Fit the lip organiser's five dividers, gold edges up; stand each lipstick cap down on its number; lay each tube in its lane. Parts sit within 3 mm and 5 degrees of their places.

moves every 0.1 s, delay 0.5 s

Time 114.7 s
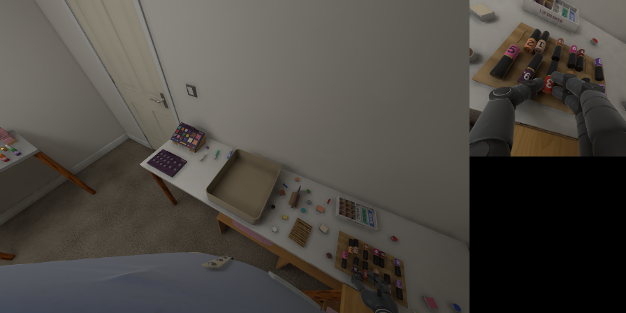C549 R653732264540564565592473471012t500482677i515515678m485518679e685591189

Ri500499500
hold
hold
R500498499
R500493499
R500487500
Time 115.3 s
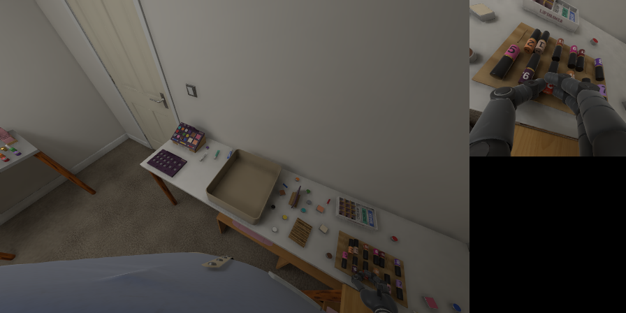C549 R653732264540564565592473471002t500486675i515502672m485519678e685592189

R500480503499499499500t500512495i500501501
R500476507497496496500t500506498i500505502m500486495e505479496
R503476517492491489500t500504499i500507503m500487496
R507477531486485482500m500488496
R509480540481480477500t500506498i500503501m500487496
R511482544479478475500t500509496i500499499m500487495
R510485544478478476500t500511495i500497499m500486495
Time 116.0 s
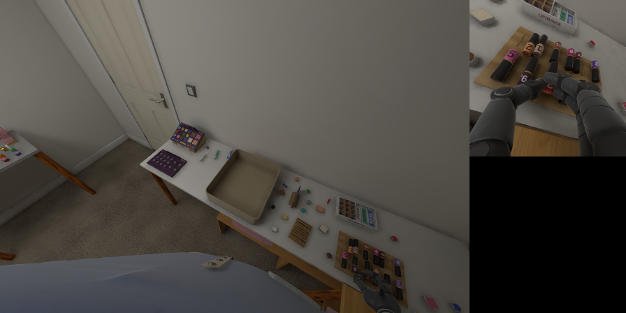C549 R654728264540565565592472471002t500486675i515503673m485519678e685588187

R510486544477477477500t500513494i500496498m500484494
R510486544477476478500t500514493i500495498m500482493
R510487543477476479500t500516493i500495498m500481492e505489517
R510488544476476479500
R511489545475476479500m500480492
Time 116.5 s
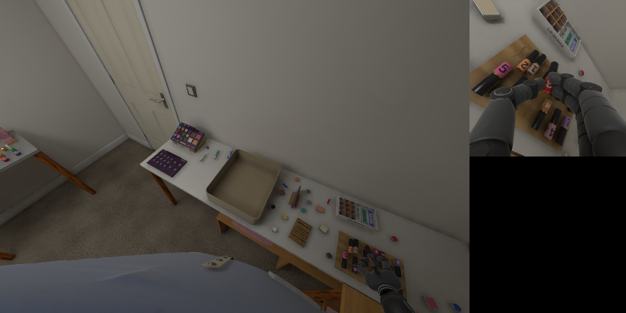C549 R658717280544567560581441507007t500484676i515509675m485518678e688580189

R511491543475477481500t500514494
R509492540477478483500
R509492538477478485500
R509494538477478486500t500513495i500501501m500481493e501503541
R510494540476478485500t500512495e499505550
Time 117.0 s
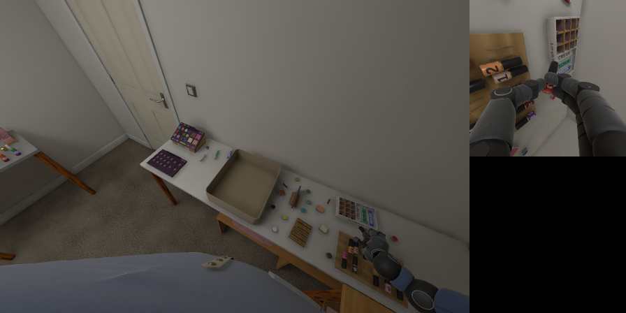C549 R664712303548571550538431561002t500486675i515503673m485519678e690576197

R509495542474476485500e497506556
R509496543473475485500t500511495i500501500m500483493e494506559
R509498541474477486500t500510496i500502501m500484494e492505560
R507499536477480488500t500509496
R505500528481484491500i500502501m500483494
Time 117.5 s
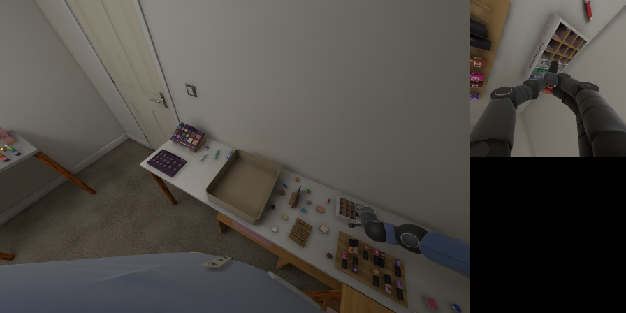C549 R671708323552575541487460590002t500486676i515502673m485519678e692577214

R503501518486489494500
R501503509493494497500
R499505502t500507498i500502501m500485495
R499503499t500503499i500505502m500488496
R498500499500500500500t500502499i500506502m500489496
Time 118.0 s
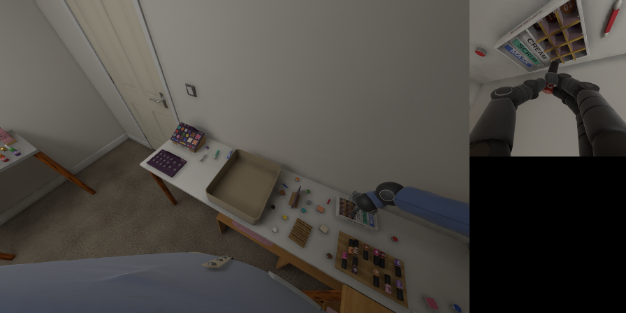C549 R677707344556577531444508583003t500486676i515504674m485519678e689579241

Rm500490497
Rm500492497
Rt500506498i500501500m500491497
Rt500508497i500499499
Rm500490496
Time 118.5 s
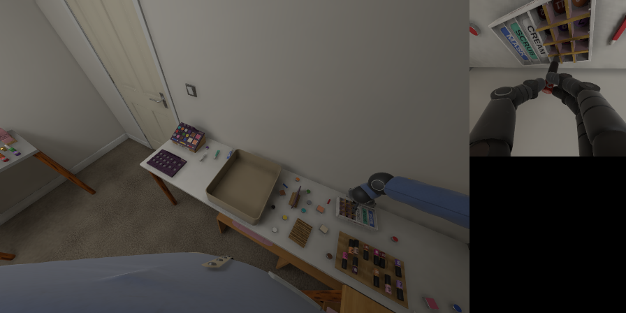C549 R678709349557577528436521574006t500484676i515506675m485518678e687580249

Ri500498500
hold
hold
R498506499498500499500
R498514499496500498500
